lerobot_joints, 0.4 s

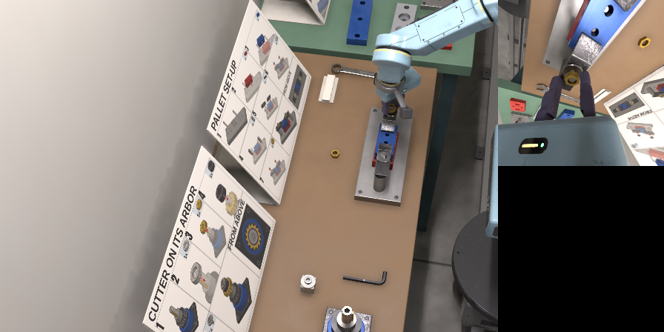R joints -1 12 12 110 -22 69 43, 470 85 116, 0 0 -100, 73 68 0, 29. Torso joints 445. Base. Camera 419 1350 1617, 19 -56 -81, -97 -22 -7
{"j1.pos": -1.1, "j2.pos": 12.3, "j3.pos": 12.4, "j4.pos": 109.6, "j5.pos": -22.0, "j6.pos": 68.6, "j7.pos": 43.2, "grip.pos": 41, "t1.pos": 445.2, "forward.pos": 0.0, "left.pos": 0.0, "turn_left.pos": 0.0}

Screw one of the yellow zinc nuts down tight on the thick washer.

{"j1.pos": 3.7, "j2.pos": 11.4, "j3.pos": 19.0, "j4.pos": 111.2, "j5.pos": -22.9, "j6.pos": 68.1, "j7.pos": -2.4, "grip.pos": 41, "t1.pos": 445.2, "forward.pos": 0.0, "left.pos": 0.2, "turn_left.pos": 0.0}
